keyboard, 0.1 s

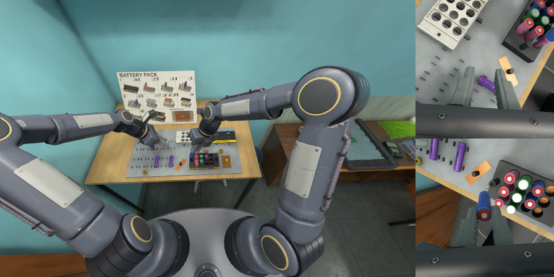R -52 582 363, -37 92 -9, 82 37 43, 17. L -199 609 417, 52 84 16, 50 -15 -85, 26. Base. Camera 742, 0 81 59, 100 0 0

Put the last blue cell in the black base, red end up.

R> d11 f1 s3 i2 q5 l4 x17 L> a13 f9 w8 k3 q7 j3
